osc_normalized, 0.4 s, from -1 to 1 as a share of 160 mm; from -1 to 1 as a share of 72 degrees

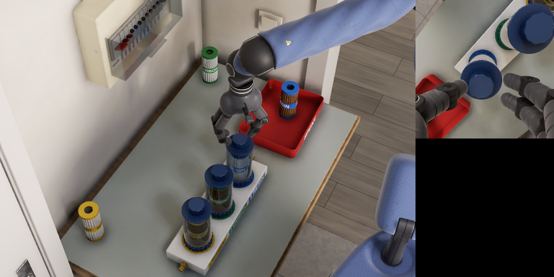R 624 -28 1114, 1 0 -100, 38 92 0, 47, tips 0 -35 177, 15 35 178, -15 34 178. Camera -287 648 2472, 54 -34 -77, -55 -84 -1

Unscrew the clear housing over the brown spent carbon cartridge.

[-0.245, 0.487, 0.055, -0.003, -0.004, -0.096, 0.37, 0.000, 0.000, 0.000, 0.000, -0.009, 0.000, 0.000, 0.000, 0.000]
